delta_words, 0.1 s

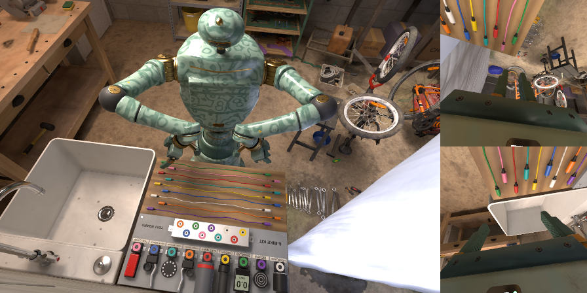R -214 853 519, -60 80 1, -2 0 -100, 110. L 232 851 507, 59 81 -1, 2 0 100, 23. Base. Camera 997, 2 83 55, 100 -3 0

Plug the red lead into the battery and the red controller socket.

R right 0 L away 1 B521512486
